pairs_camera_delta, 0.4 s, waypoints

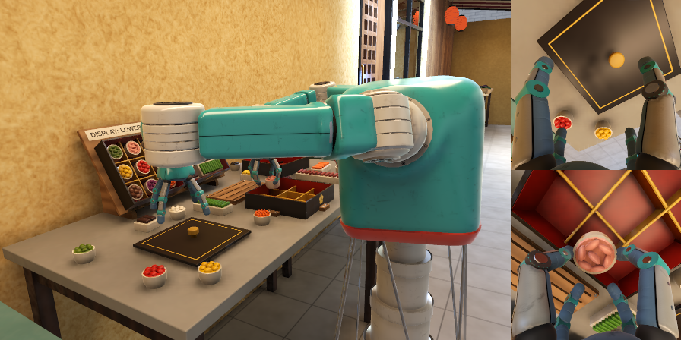R 30 32 1246, 4 97 25, -55 23 -80, 61, tips 0 -43 123, 40 0 123, 0 32 122, -31 0 122. L -181 90 892, 4 97 24, 37 -24 90, 126, tips 0 73 123, 73 0 123, 0 -73 123, -73 0 123. Base. Camera 1188, -4 -97 -24

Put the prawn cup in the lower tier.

R: position x=+0 y=+2 z=+1 rotation rx=-0.3 ry=+0.0 rz=-0.1 grip=-6 thumb thumb_x=+0 thumb_y=+8 thumb_z=-1 index index_x=-9 index_y=-2 index_z=-2 middle middle_x=+0 middle_y=-2 middle_z=-1 ring ring_x=+1 ring_y=+0 ring_z=-1
